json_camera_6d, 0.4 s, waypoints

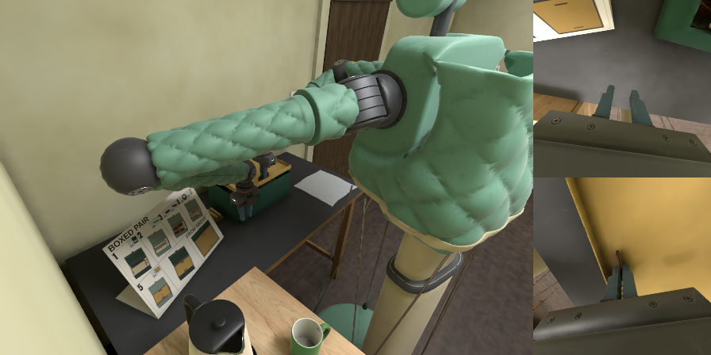R -15 -10 1376, -1 85 53, -72 -38 58, 4. L -84 153 1153, -1 85 53, 70 -37 61, 28. Base. Camera 1707, 1 -85 -53
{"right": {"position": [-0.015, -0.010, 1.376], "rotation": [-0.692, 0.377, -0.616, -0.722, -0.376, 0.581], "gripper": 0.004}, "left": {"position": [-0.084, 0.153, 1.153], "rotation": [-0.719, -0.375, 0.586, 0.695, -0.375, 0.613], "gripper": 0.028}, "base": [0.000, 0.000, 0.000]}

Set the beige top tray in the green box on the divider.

{"right": {"position": [-0.019, -0.007, 1.372], "rotation": [-0.691, 0.374, -0.618, -0.722, -0.377, 0.580], "gripper": 0.000}, "left": {"position": [-0.083, 0.152, 1.153], "rotation": [-0.718, -0.374, 0.586, 0.695, -0.374, 0.614], "gripper": 0.028}, "base": [0.000, 0.000, 0.000]}
